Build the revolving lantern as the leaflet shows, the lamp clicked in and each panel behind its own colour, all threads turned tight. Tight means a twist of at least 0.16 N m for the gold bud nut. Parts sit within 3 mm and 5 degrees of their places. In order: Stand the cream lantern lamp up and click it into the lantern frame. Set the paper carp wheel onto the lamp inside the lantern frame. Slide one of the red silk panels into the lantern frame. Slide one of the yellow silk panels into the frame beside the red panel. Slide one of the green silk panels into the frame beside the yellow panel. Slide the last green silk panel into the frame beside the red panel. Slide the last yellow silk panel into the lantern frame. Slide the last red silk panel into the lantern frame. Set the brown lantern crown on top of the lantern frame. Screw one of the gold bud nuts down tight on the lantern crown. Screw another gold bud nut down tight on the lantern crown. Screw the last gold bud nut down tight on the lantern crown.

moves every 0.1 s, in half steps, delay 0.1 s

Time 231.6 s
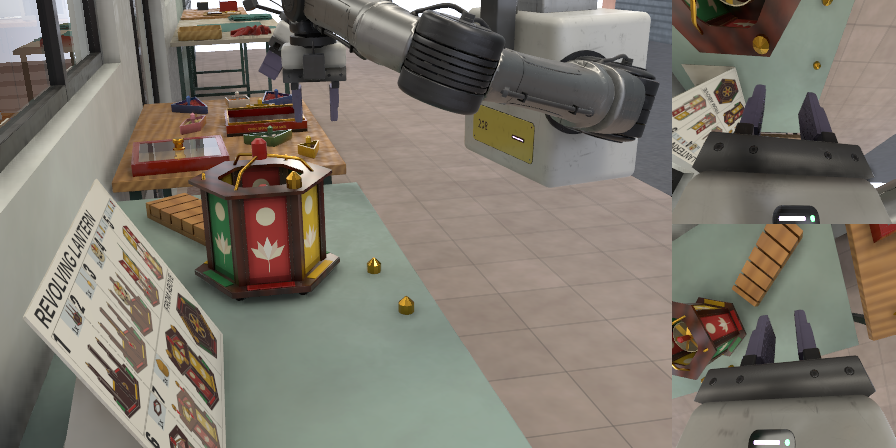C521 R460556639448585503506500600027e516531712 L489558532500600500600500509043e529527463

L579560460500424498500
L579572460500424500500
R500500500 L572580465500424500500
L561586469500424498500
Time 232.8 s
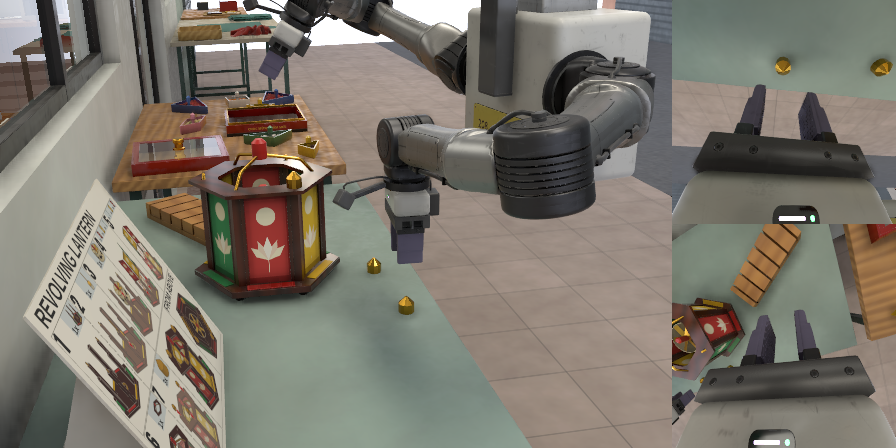C521 R460556640448585503506500600027e516531712 L521612517500600500487500599043e550554441

L500518500
hold
hold
hold
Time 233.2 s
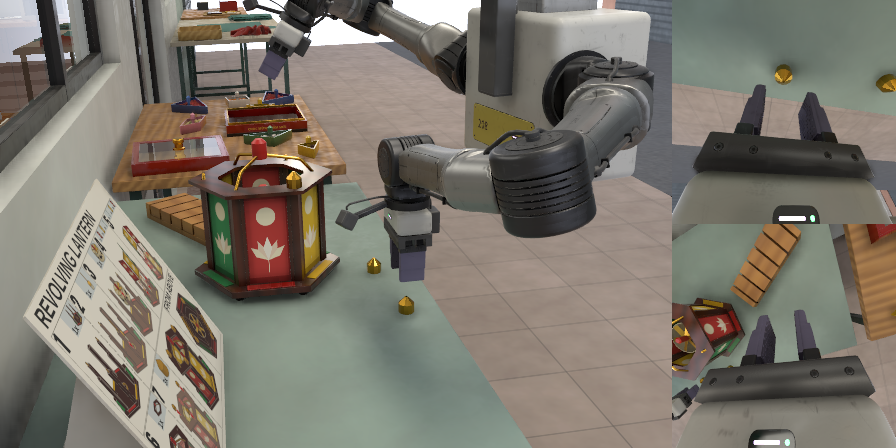C521 R460556640448585503506500600027e516531712 L521617517500600500484500599043e550558441

hold
L498520500
L498544500
L500558500
L500560498e497528507
L500550498
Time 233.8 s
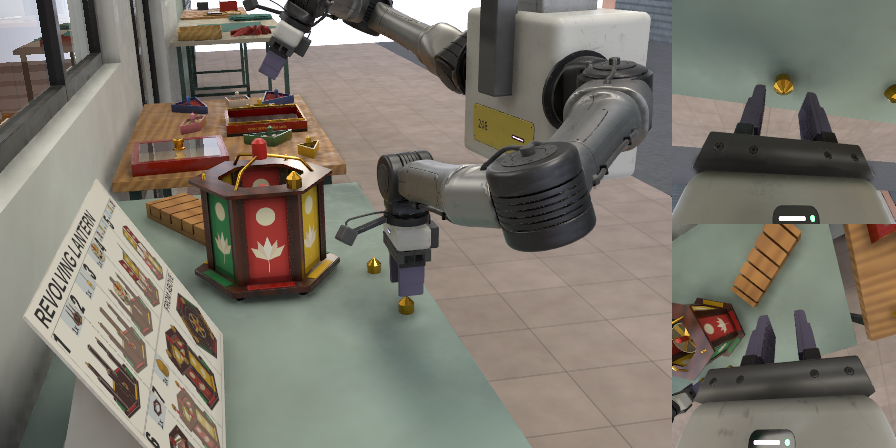C521 R460556640448585503506500600027e516531712 L520625516500600500484500599043e550563442

L500534498
L500516500
hold
hold
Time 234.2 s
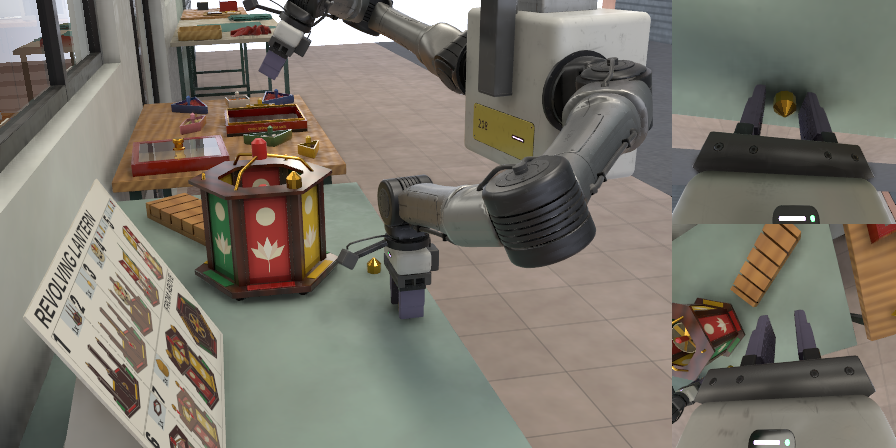C521 R460556640448585503506500600027e516531712 L521633516500600500484500599043e550566442

L500500500498500500478
hold
hold
hold
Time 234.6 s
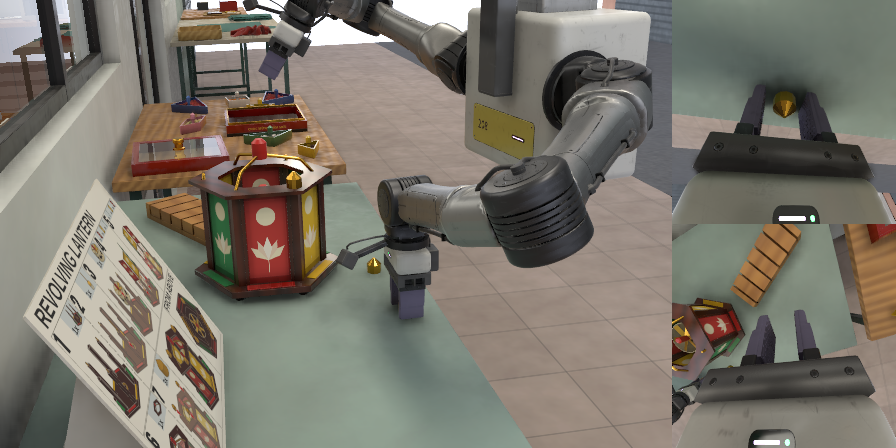C521 R460556640448585503506500600027e516531712 L521633516500600499484501599043e550566443

hold
hold
hold
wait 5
L500478500
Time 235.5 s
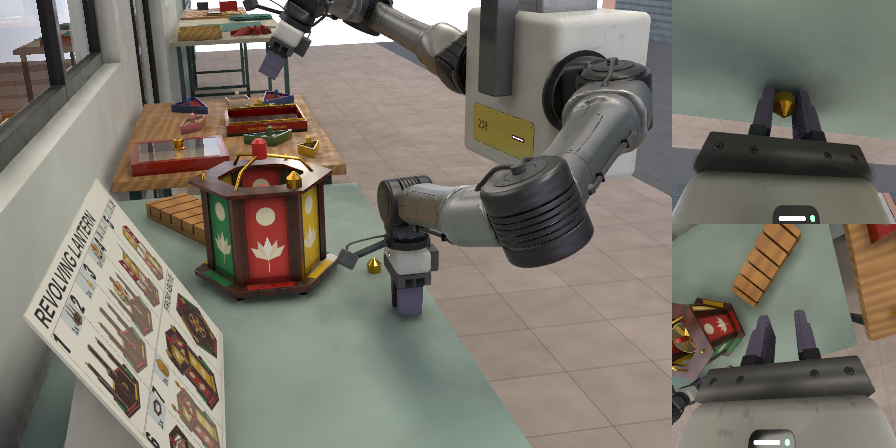C521 R460556640448585503506500600027e516531712 L520633516500600499484501599025e550566443

L500454500
L498426500
L498404502
Re500500500 L492388509500498498500e492432500
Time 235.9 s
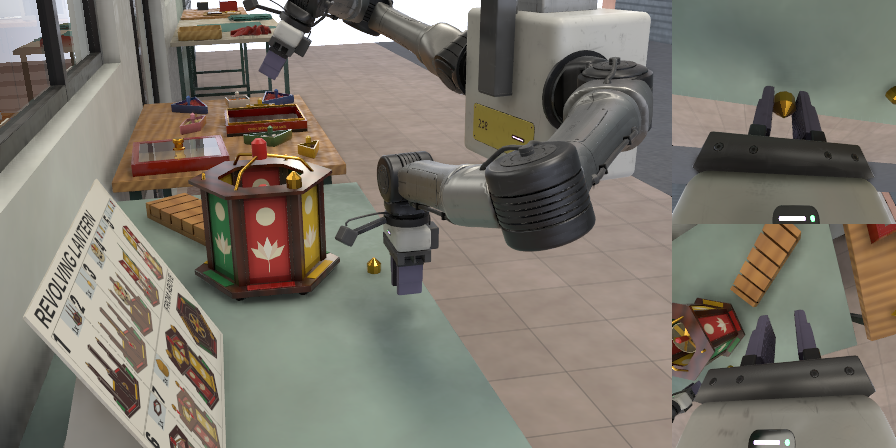C521 R460556640448585503506500600027e516531712 L520621516500600500484500599025e550561442

L484384519500492498500e479426512
L473388534500474500500e465430526
L462398548500454500500e452434538
L449412566500446500500
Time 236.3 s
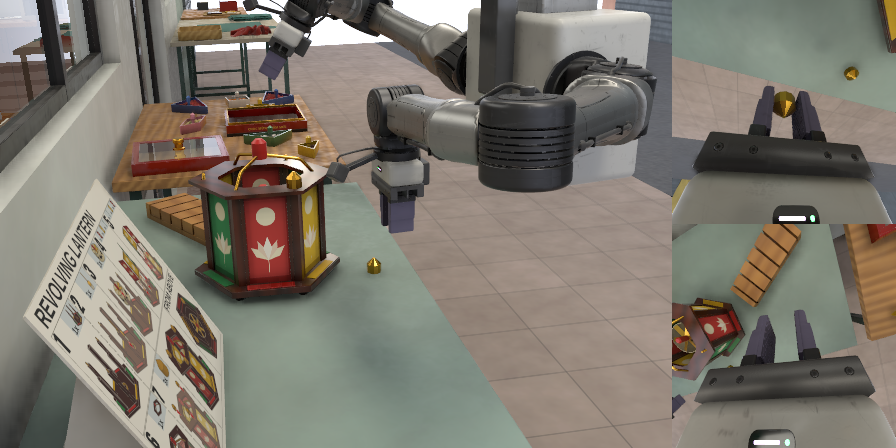C521 R460556640448585503506500600027e516531712 L516596522500600500470500595025e546547444

L441426576500446500500
L437442586500450500500
L432454589500452500500
L429462592502454500500
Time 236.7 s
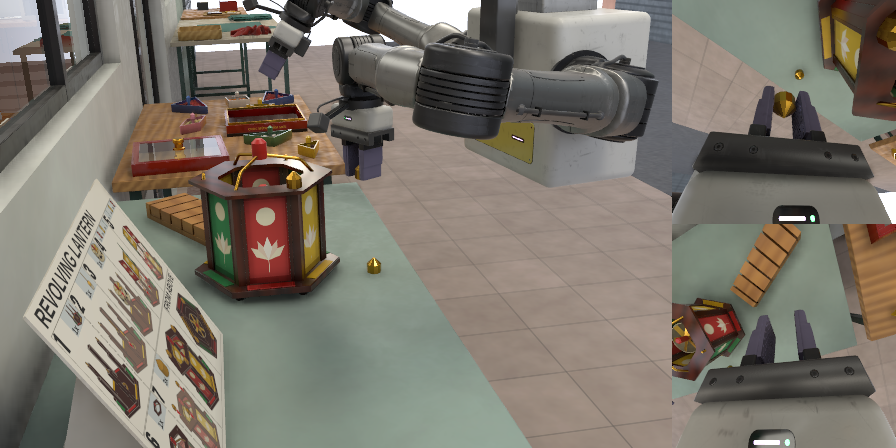C521 R460556640448585503506500600027e516531712 L503581538501600499436501577025e531535459

L429464592502454500500
L429466592500454502500
L429464592500456502500
L428464592500456502500
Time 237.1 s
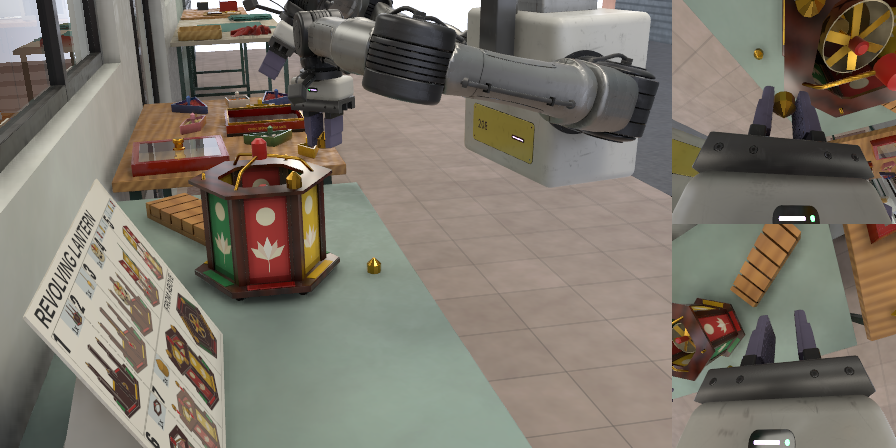C521 R460556640448585503506500600027e516531712 L488573559501600500413501550025e518529480

L431468587502456502500
L441482576502458502500
L452500560500464502500
L468526539500474500500
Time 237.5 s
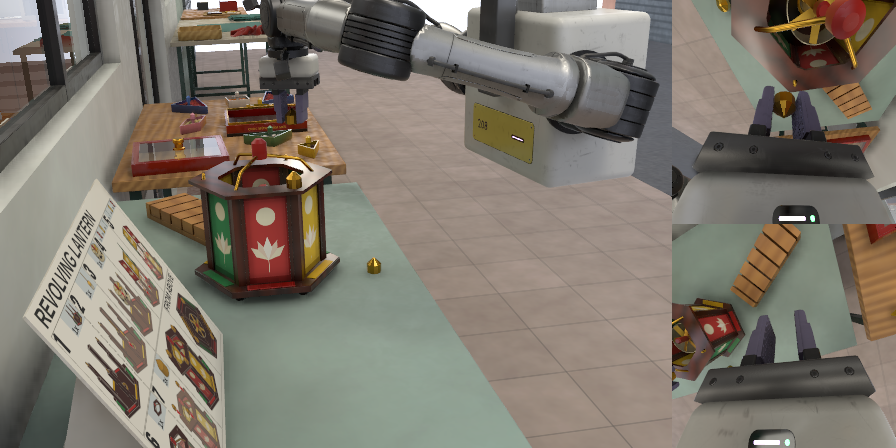C521 R460556640448585503506500600027e516531712 L474567577501600500402501520025e511524502

L480548521500484500500
L491548506
L498536502
L500518500
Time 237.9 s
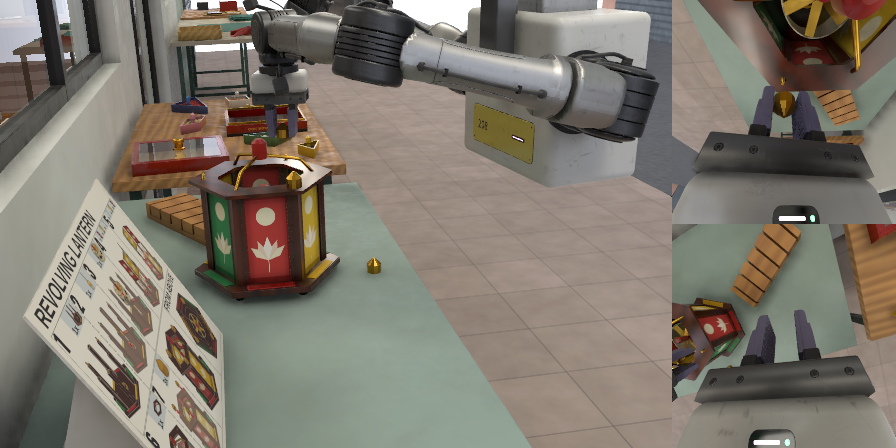C521 R460556640448585503506500600027e516531712 L470576581501600500401501510025e508528509

hold
hold
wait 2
L500502498
L502502498
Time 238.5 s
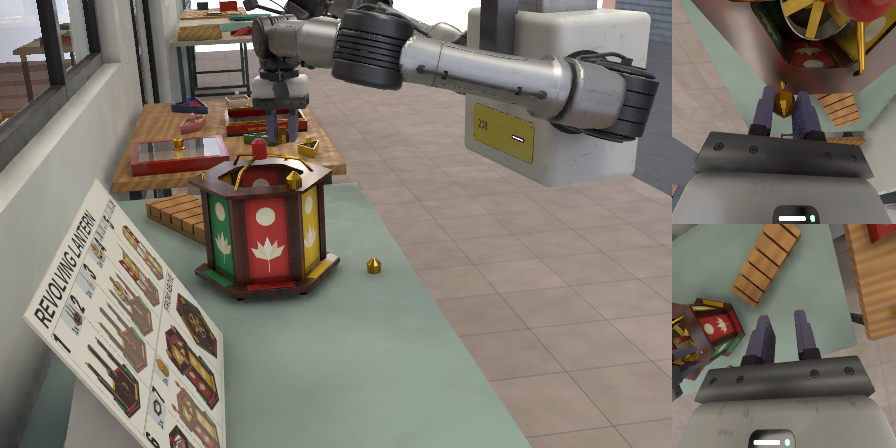C521 R460556640448585503506500600027e516531712 L471577581501600500401501510025e508529509

L502506498
L500508500502500502500
L500510500
L500512500500500500500
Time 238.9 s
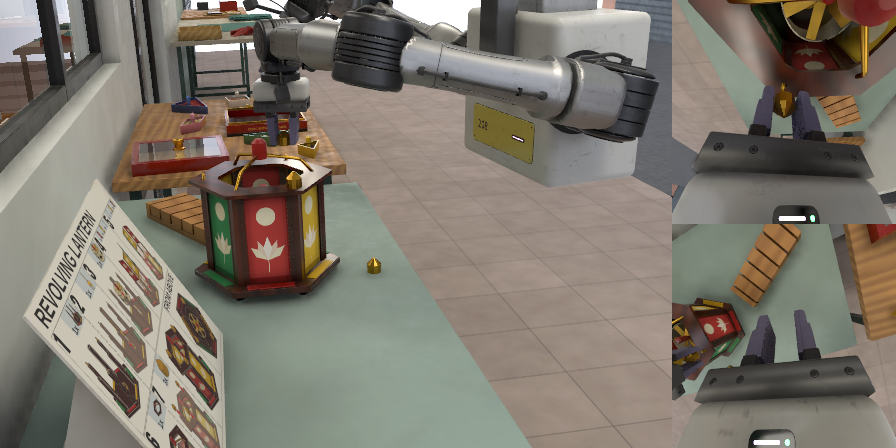C521 R460556640448585503506500600027e516531712 L471578581500600501401500510025e508530508

L500512500
L500510502
L502510500
L502512500
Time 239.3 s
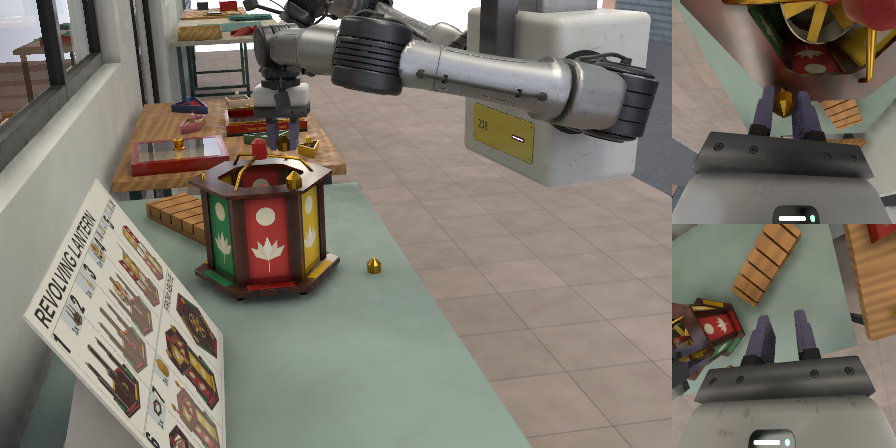C521 R460556640448585503506500600027e516531712 L471581581500600500401500510025e508531508

L500512500
L500510500
L500510500
L498512500
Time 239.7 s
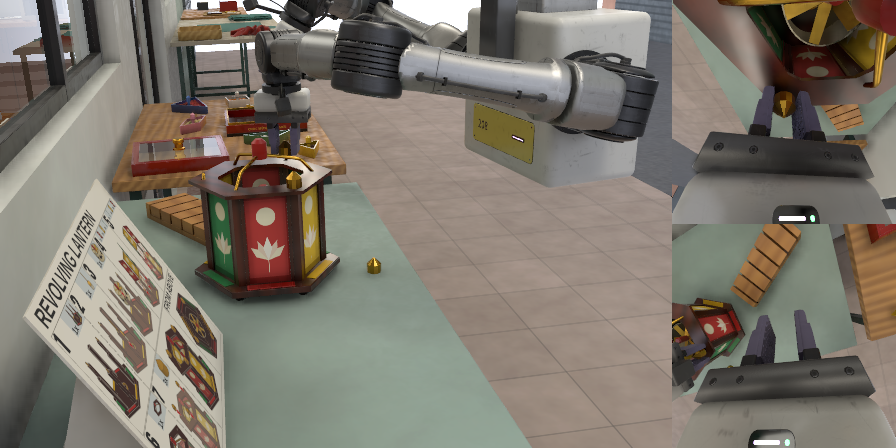C521 R460556640448585503506500600027e516531712 L471583581500600500401500510025e508532508

L498512500
L500510498
L500500500
hold
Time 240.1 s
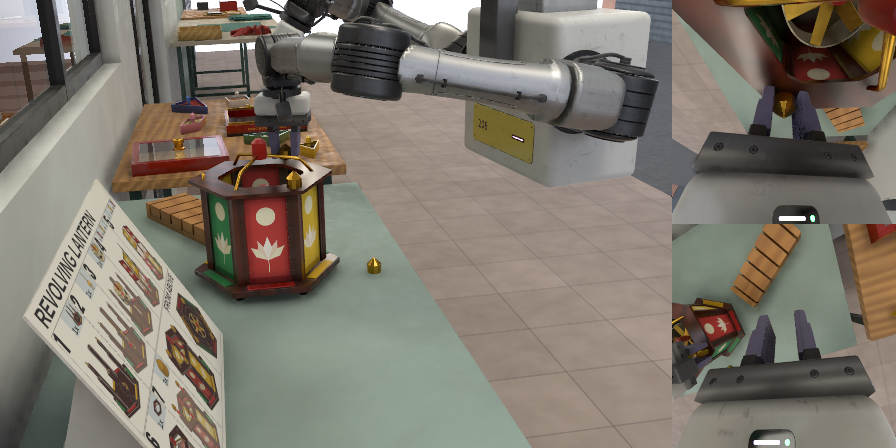C521 R460556640448585503506500600027e516531712 L471585581500600501401500510025e507533508

hold
hold
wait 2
L498500498500546500500
L498500498500594500500
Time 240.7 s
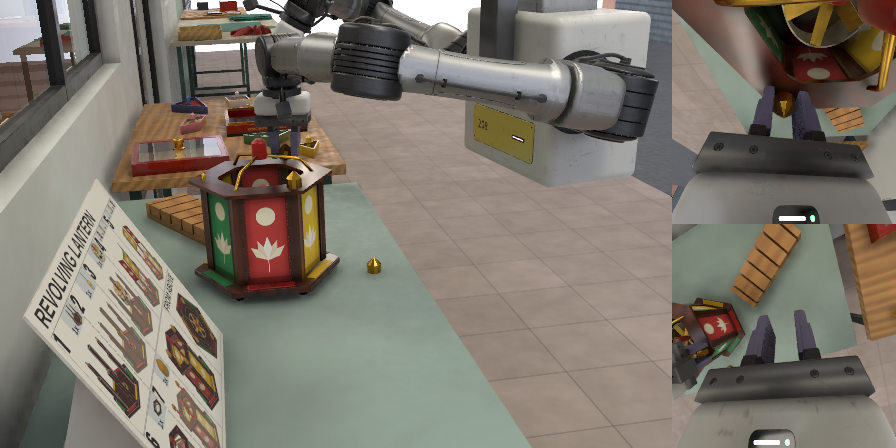C521 R460556640448585503506500600027e516531712 L471585581500600500401500514025e507533508

L498500498500612500500
L498500498500612500500
L498500498500614500500
L498500498500614500500
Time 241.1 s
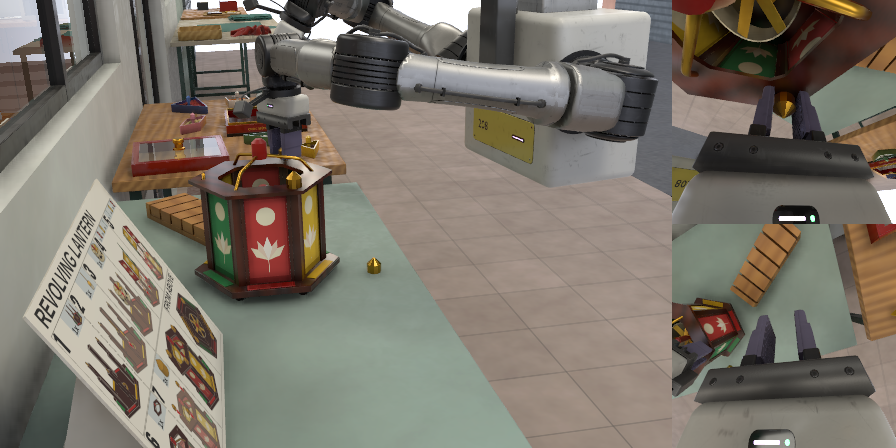C521 R460556640448585503506500600027e516531712 L471585581501600500444500583025e507536508

L498500498500614500500
L498500498500612500500
L498500498500614500500
L498500498500614500500
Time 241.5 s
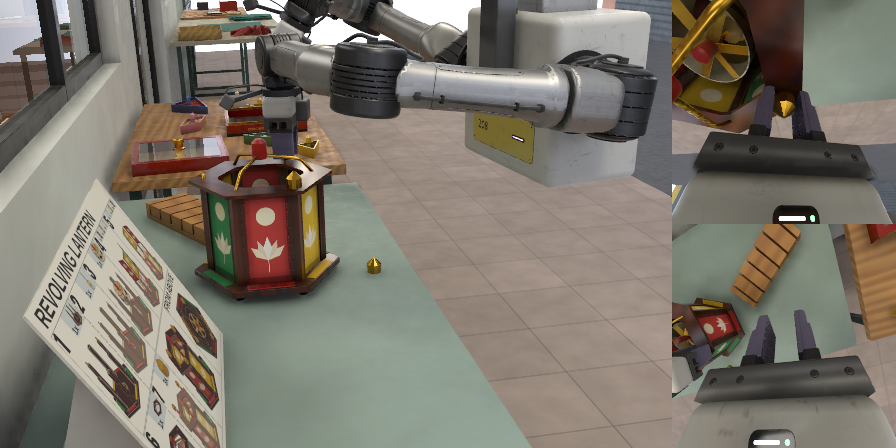C521 R460556640448585503506500600027e516531712 L471585581501600500525500597025e506539508

L498500498500614500500
L498500498500614500500
L498500498500614500500
L498500498500612500500
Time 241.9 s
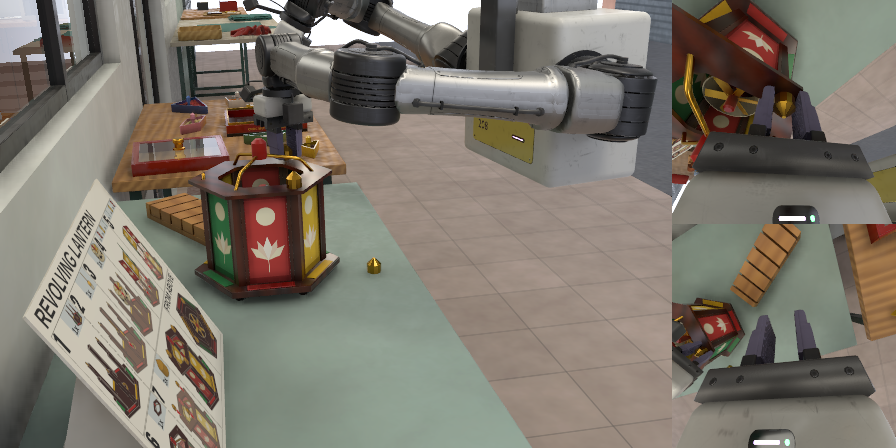C521 R460556640448585503506500600027e516531712 L471585581500600499590500544025e506541507

L498500498500612500500
L498500498500614500500
L498500498500614500500
L498500498500614500500
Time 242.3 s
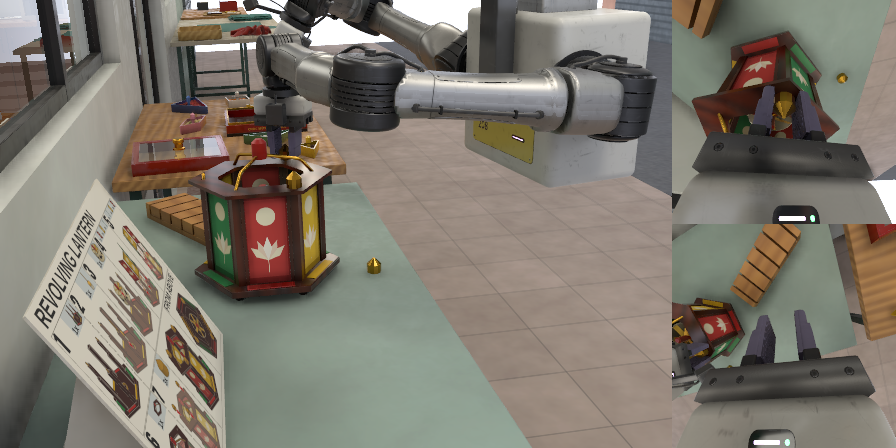C521 R460556640448585503506500600027e516531712 L471585581500600500593500462025e506543507

L498500498500614500500
L498500498500612500500
L498500500500612500500
L498500500500614500500
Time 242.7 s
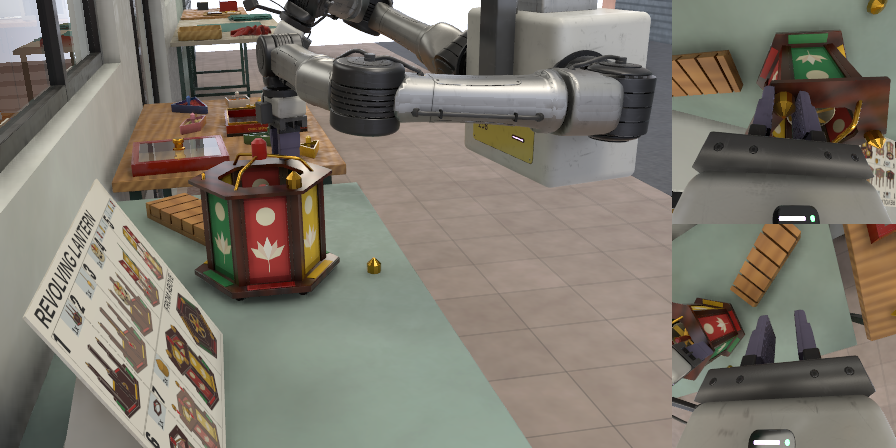C521 R460556640448585503506500600027e516531712 L471585581499600500533500405025e506544507

L498500498500614500500
L498500498500614500500
L498500498500614500500
L498500498500608500510
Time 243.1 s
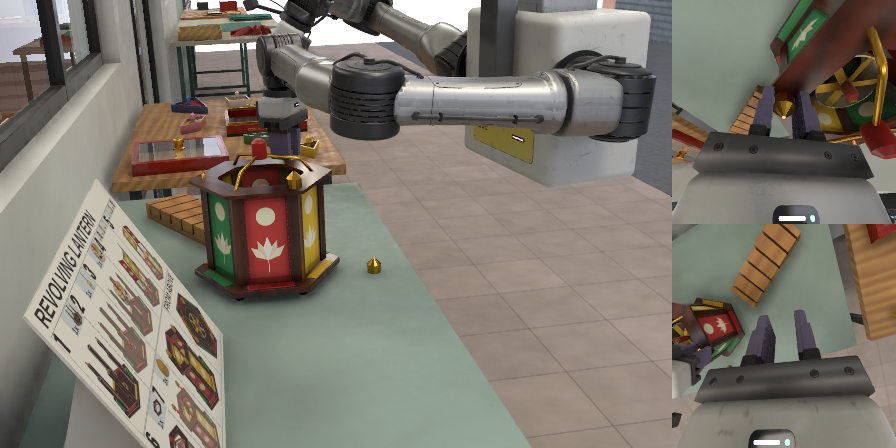C521 R460556640448585503506500600027e516531712 L471585581500600500450500413025e506546507

L498500498500576500508
L498500498500540500500
L498500498500516500500
hold
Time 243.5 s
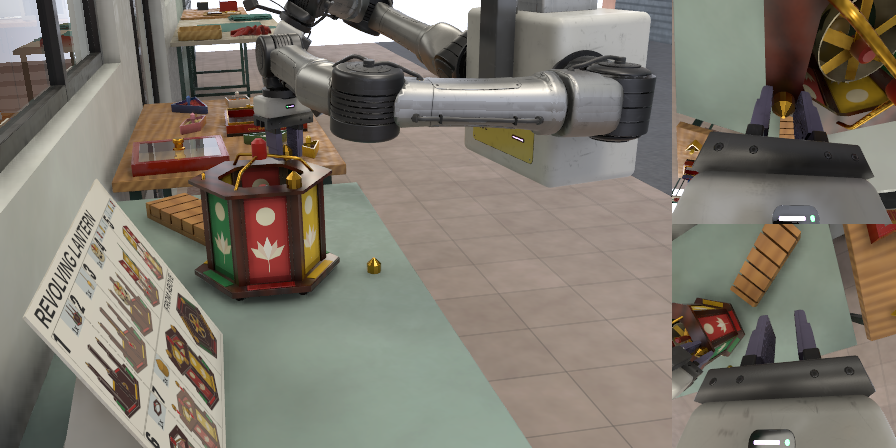C521 R460556640448585503506500600027e516531712 L471585581500600501415500447033e506546507

hold
L502500502
hold
hold
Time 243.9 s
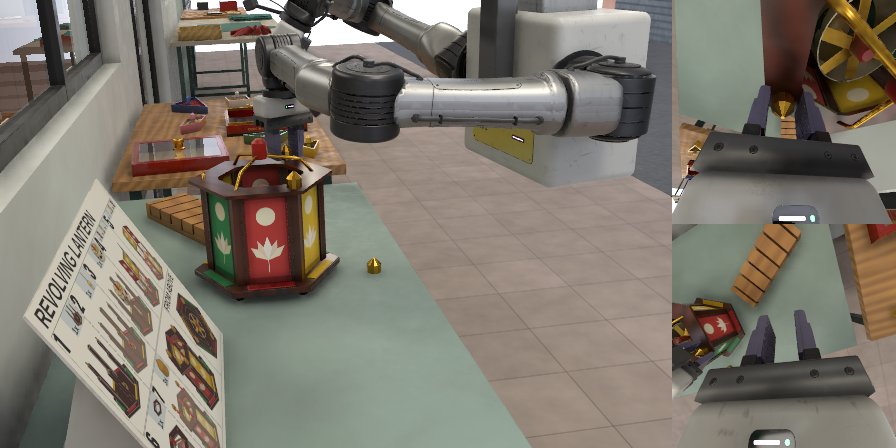C521 R460556640448585503506500600027e516531712 L471585581500600501415500447033e506546507

hold
L500500500500452500500
L500500500500404500500
L500500500500386500500
L500500500500384500500
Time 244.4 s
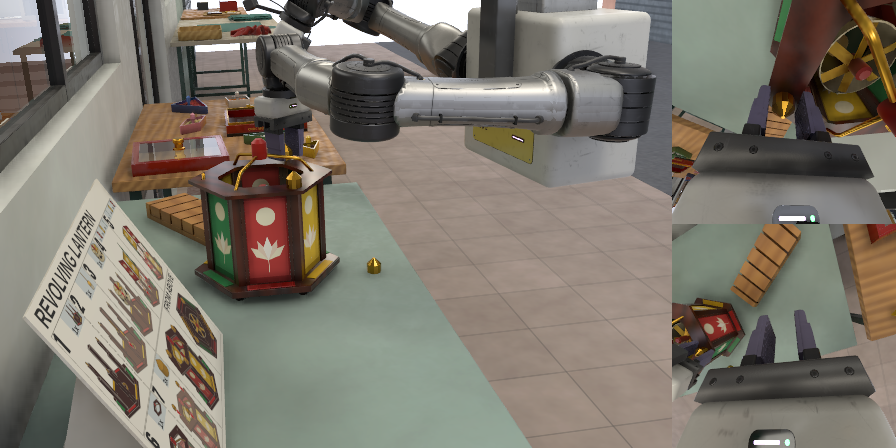C521 R460556640448585503506500600027e516531712 L471585581500600501438500421033e506546507

L500500500500384500500
L500500500500384500500
L500500500500384500500
L500498500500384500500
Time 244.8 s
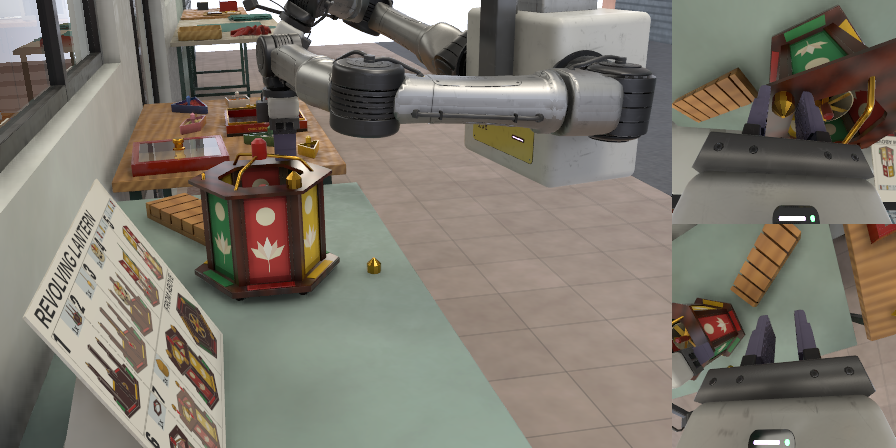C521 R460556640448585503506500600027e516531712 L471585581499600500520500402033e506545507

L500498500500384500500
L500500500500384500500
L500500500500384500500
L500500500500384500500
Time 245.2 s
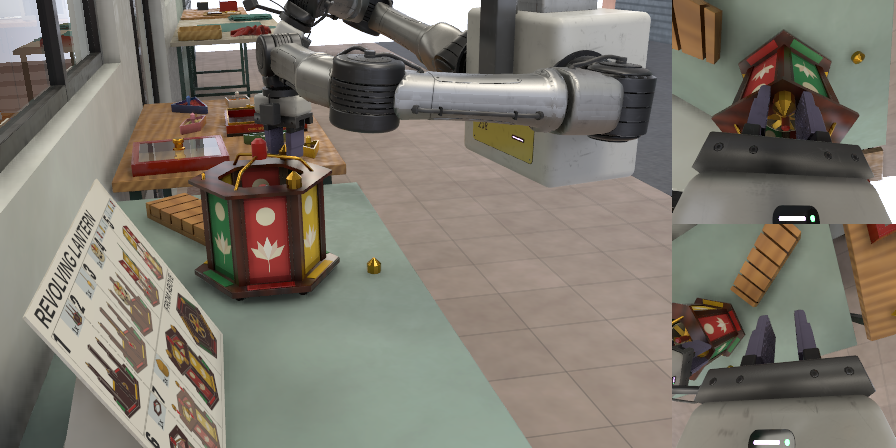C521 R460556640448585503506500600027e516531712 L471585581500600499588500453033e506543507

L500500500500384500500
L500500500500384502500
L500500500500384502500
L500500500500384500500
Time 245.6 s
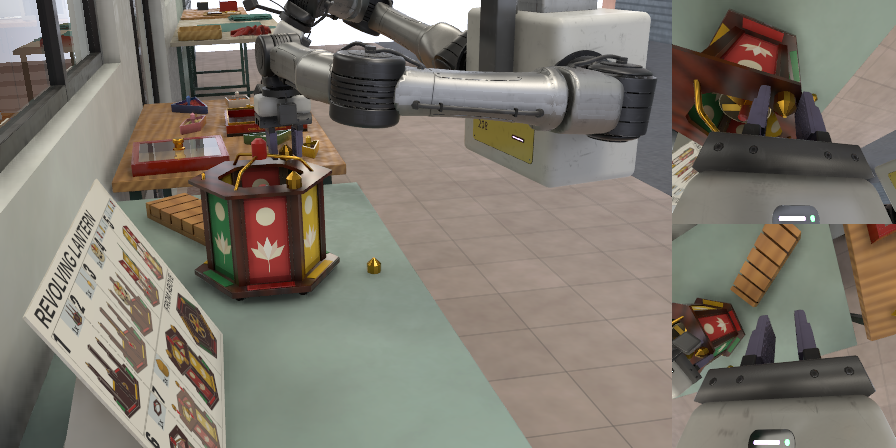C521 R460556640448585503506500600027e516531712 L471585581500600499593500537033e506542508

L500500498500384500500
L500500500500384500500
L500500500500384500500
L500500500500384500500
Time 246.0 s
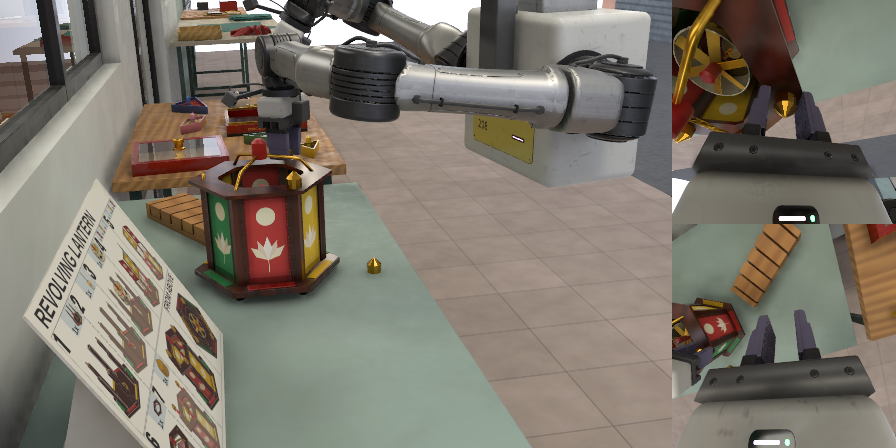C521 R460556640448585503506500600027e516531712 L471585581501600499531501595033e506540508

L500498500500384502500
L500498500500384502500
L500500500500384500500
L500500500500384500500
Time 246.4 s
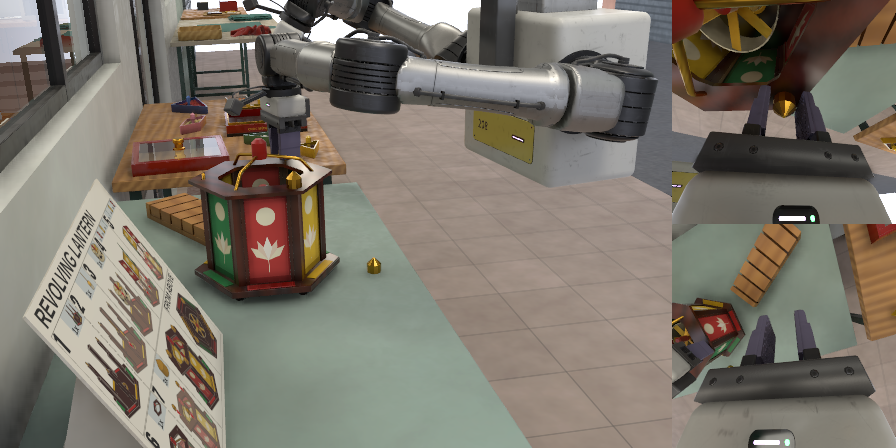C521 R460556640448585503506500600027e516531712 L471585581500600500447500585033e507537508

L500500500500384500500
L500500500502390500487
L500500500500422500500
L500500500500458500500
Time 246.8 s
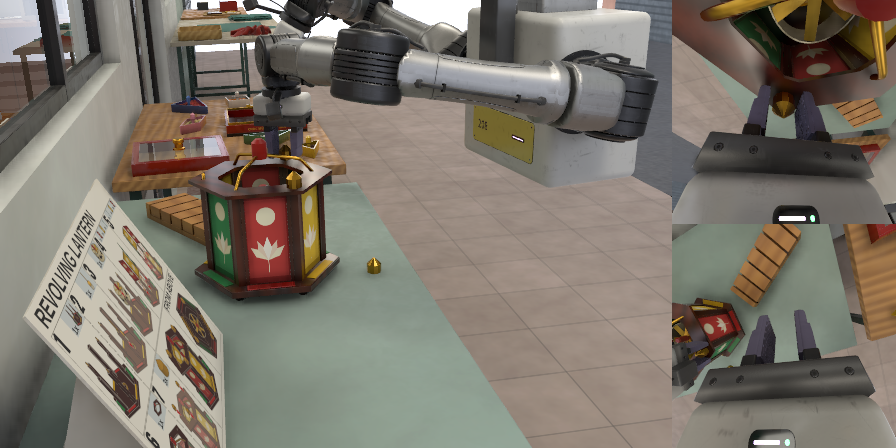C521 R460556640448585503506500600027e516531712 L471585581500600500401500516033e507534508

L500500502500484500500
L500500500
hold
L500500500500500500500
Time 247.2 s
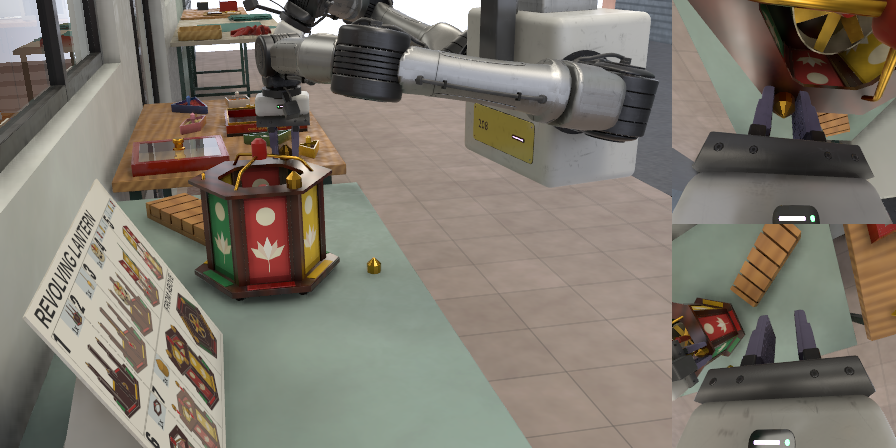C521 R460556640448585503506500600027e516531712 L471585581500600500400500497025e507534508

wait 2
L500500500500548500500
L500500500500596500500
L500500500500614500500
L500500500500616500500
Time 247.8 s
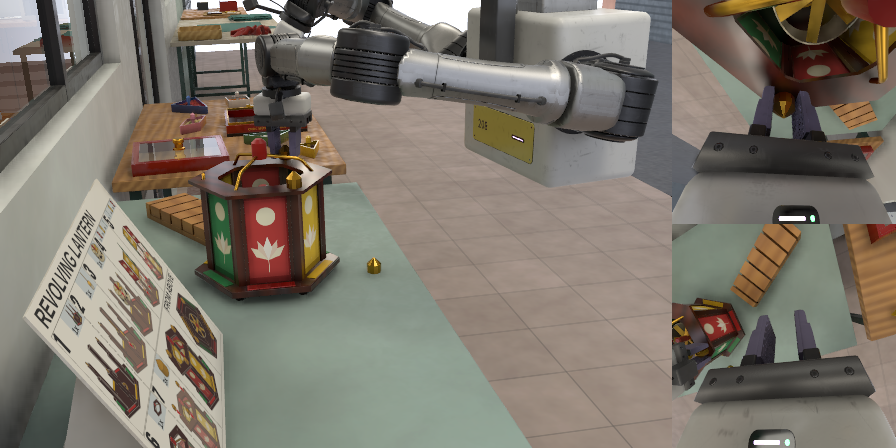C521 R460556640448585503506500600027e516531712 L471585581500600500405500531025e507535508

L500500500500618500500
L500500498500616500500
L500500498500616500500
L500500498500616500500
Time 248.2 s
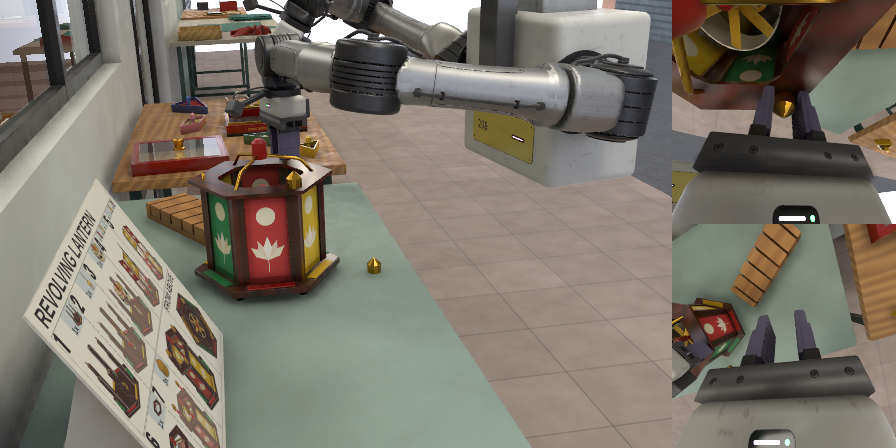C521 R460556640448585503506500600027e516531712 L471585581500600500463500593025e506538507

L500500498498616500500
L500500498498616500500
L500500498500616500500
L500500498500616500500
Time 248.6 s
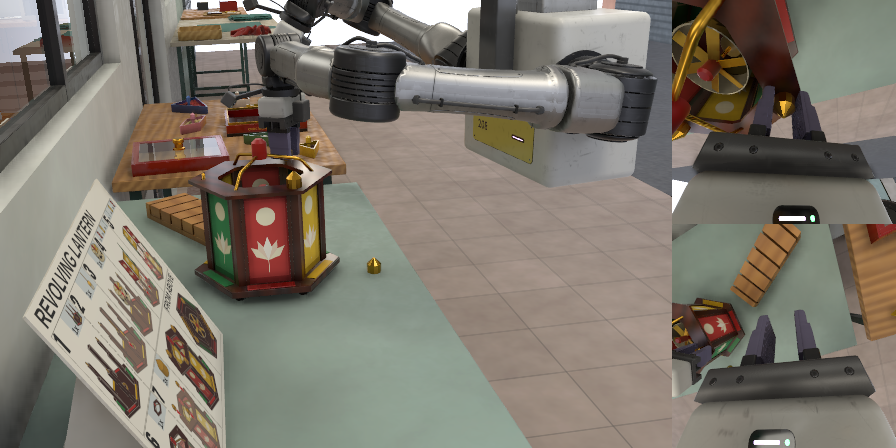C521 R460556640448585503506500600027e516531712 L471585581500600499547500588025e506540508

L501500496498616500500
L499500496498616500500
L499500496498618500500
L499500496500616500500
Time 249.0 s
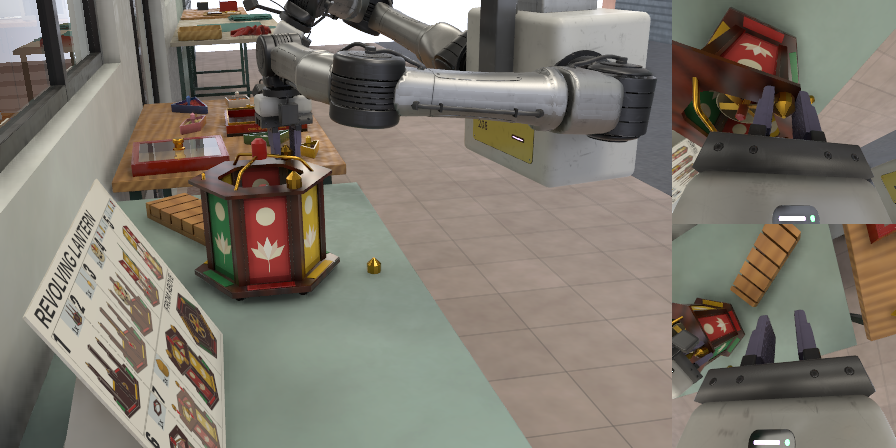C521 R460556640448585503506500600027e516531712 L471585581500600499598500521025e506542508

L498500498500616500500
L498500498498616500500
L498500498498616500500
L496500497500616500500
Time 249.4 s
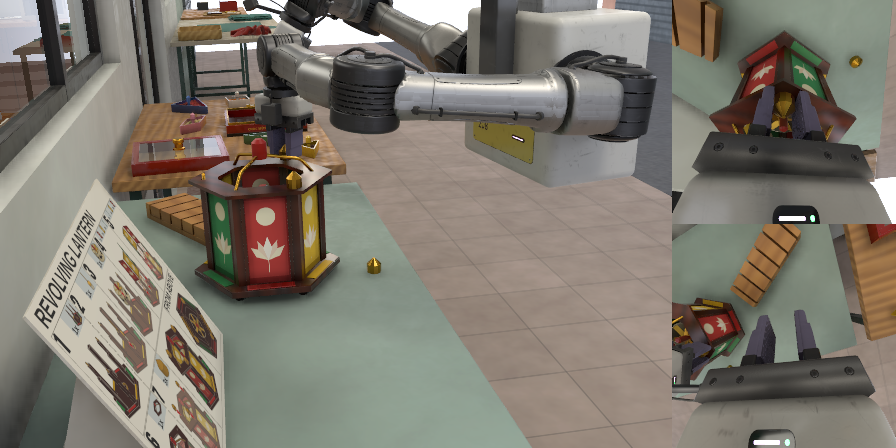C521 R460556640448585503506500600027e516531712 L471585581499600500579500438025e506544507

L496500497500616500500
L496500497500616500500
L496500497500616500500
L496500497500616500500
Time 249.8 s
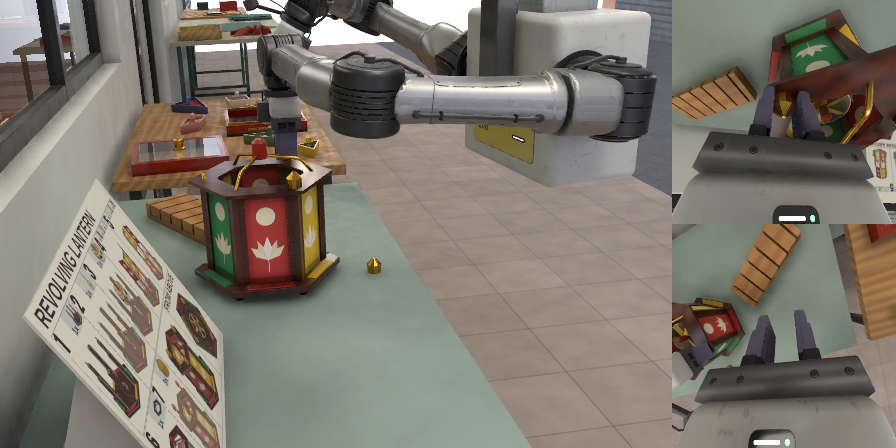C521 R460556640448585503506500600027e516531712 L471585581499600500503500400025e506545507

L498500500500616500500
L498500500500610500510
L498500500500578500508
L498500500500542500500
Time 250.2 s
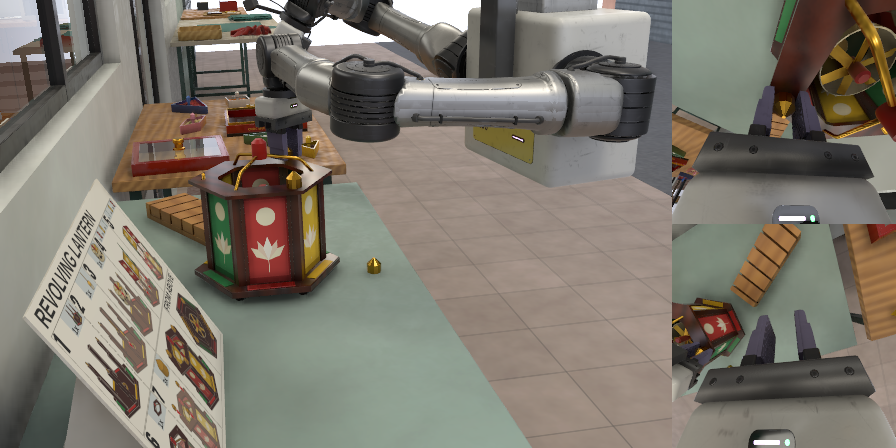C521 R460556640448585503506500600027e516531712 L471585581500600501427500432025e506546507

L498500500500516500500
hold
hold
hold
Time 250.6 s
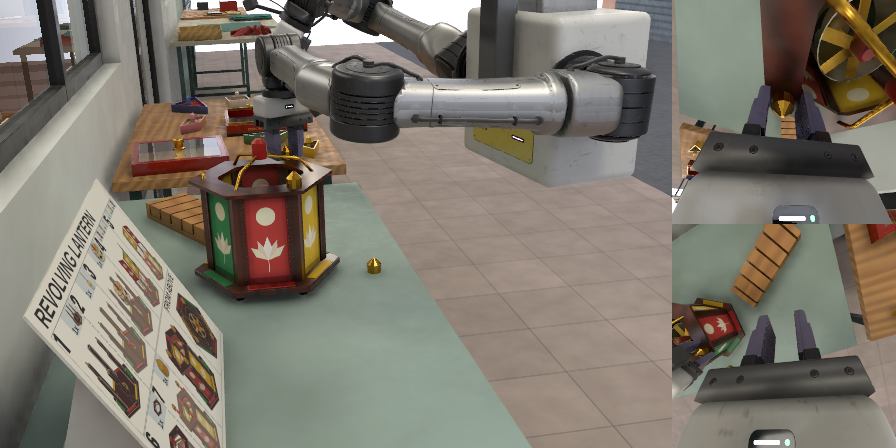C521 R460556640448585503506500600027e516531712 L471585581500600501415500447033e506546507

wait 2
L500500500500452500500
L500500500500404500500
L500500500500386500500
L500498500500384500500
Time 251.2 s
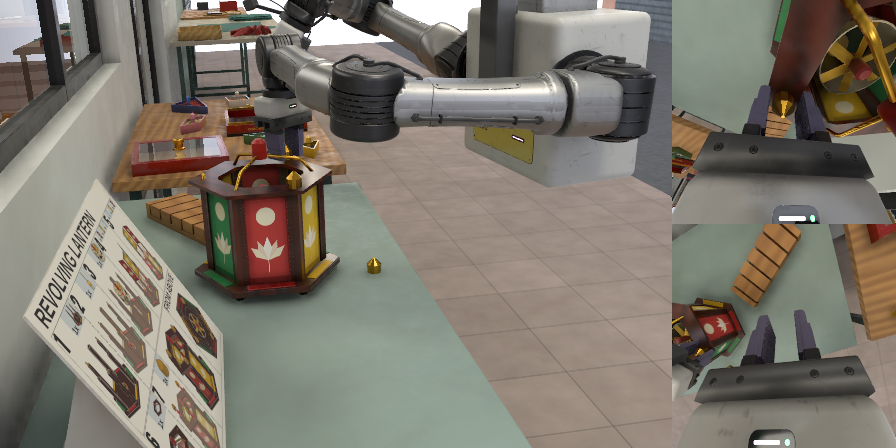C521 R460556640448585503506500600027e516531712 L471585581500600500438500421033e506546507

L500498500500382500500
L500500500500384500500
L500500500500384500500
L500500500500384500500
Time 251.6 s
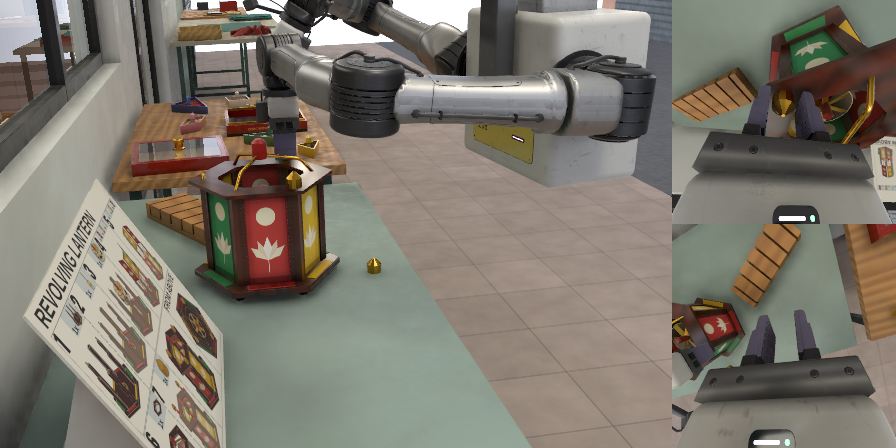C521 R460556640448585503506500600027e516531712 L471585581499600500521500402033e506545507

L500500500500384500500
L500500500500384500500
L500500500500384500500
L500500500500384500500
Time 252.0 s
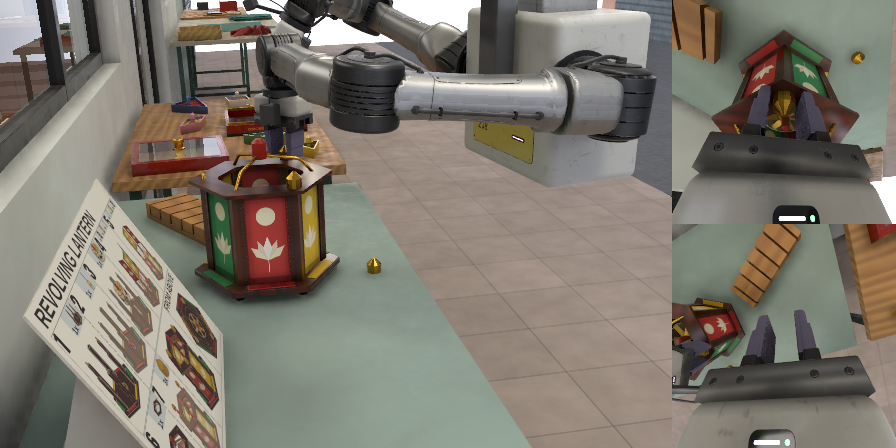C521 R460556640448585503506500600027e516531712 L471585581500600499588500453033e506543507

L500500500500384500500
L500500500500384500500
L500500500500384500500
L500500500500384502500
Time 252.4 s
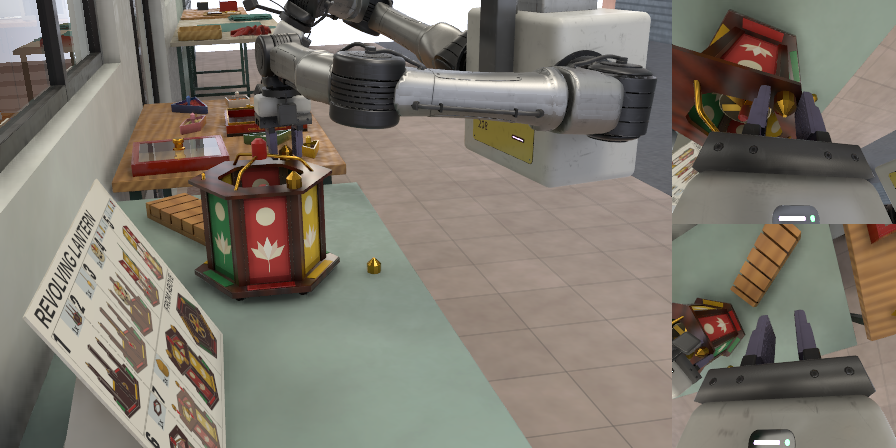C521 R460556640448585503506500600027e516531712 L471585581500600499593500537033e506542508

L500498498500384502500
L500498498500384500500
L500500500500384500500
L500500502500384500500
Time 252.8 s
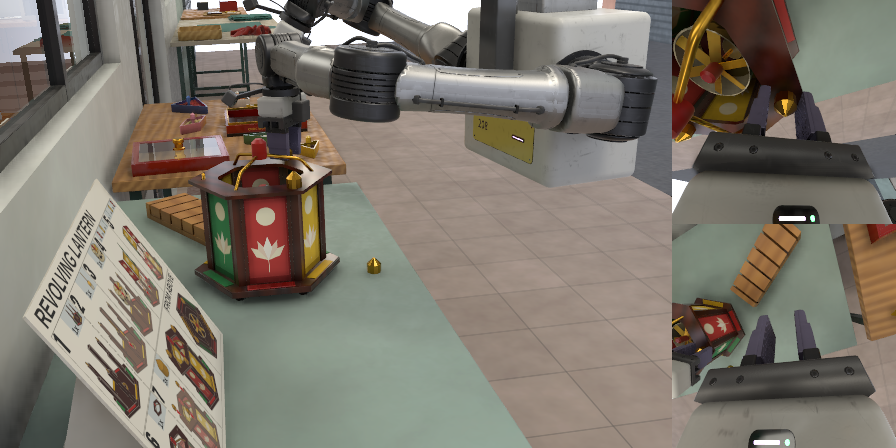C521 R460556640448585503506500600027e516531712 L471585581500600499531501595033e506540507

L500500500500382500500
L500500500500382500500
L500500500500384500500
L500500500500384500500
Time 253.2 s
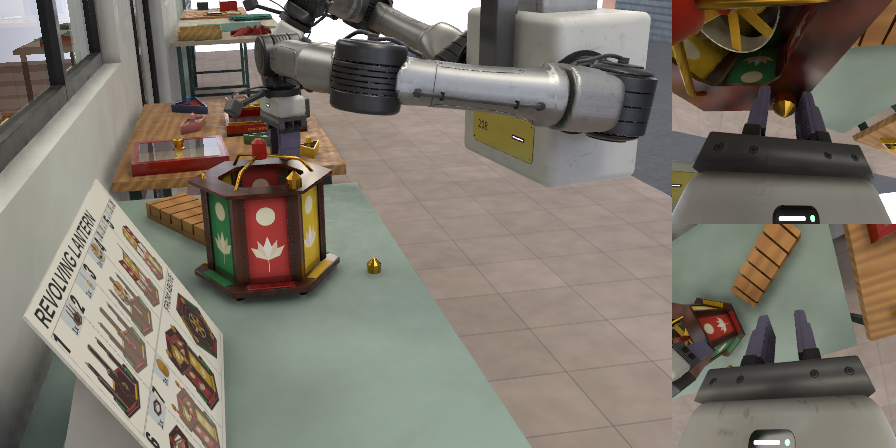C521 R460556640448585503506500600027e516531712 L471585581501600500447501585033e507537508

L500500500500384500500
L500500500500392500487
L500500500500424500500
L502500500500458500500
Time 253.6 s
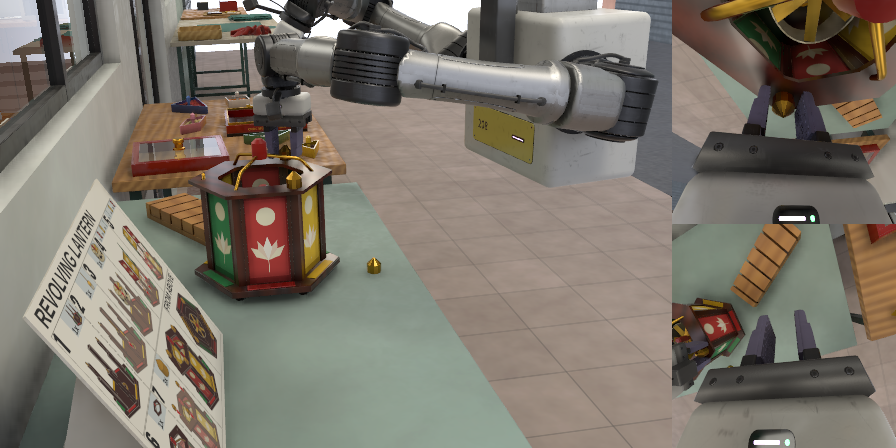C521 R460556640448585503506500600027e516531712 L471585581500600500401500516033e507535508

L502500500500482500500
hold
hold
hold
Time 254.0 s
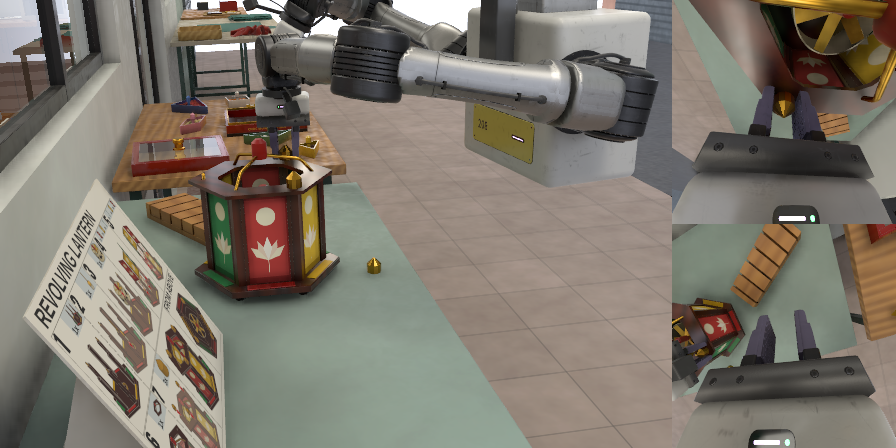C521 R460556640448585503506500600027e516531712 L471585581500600500400500496025e507534508

hold
L500498500500550500500
L500500500500598500500
L500500500500614500500
L500498500500616500500
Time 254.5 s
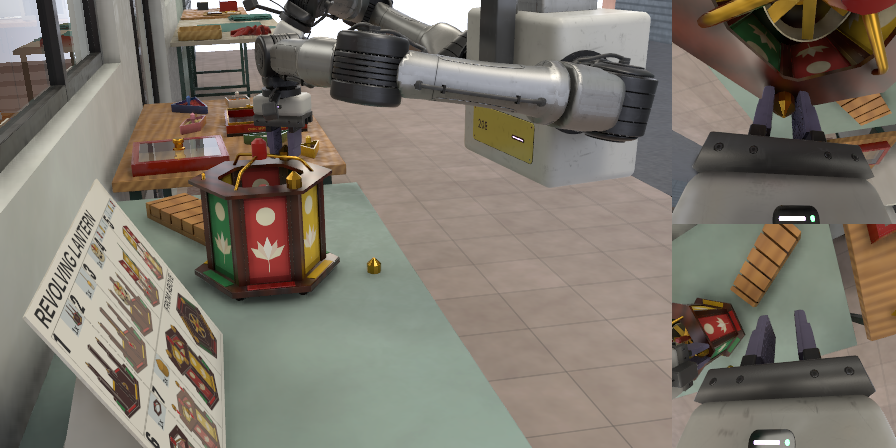C521 R460556640448585503506500600027e516531712 L471585581500600500409500542025e507535508

L500500500500616500500
L500500500500616500500
L500500498500616500500
L500500498500616500500
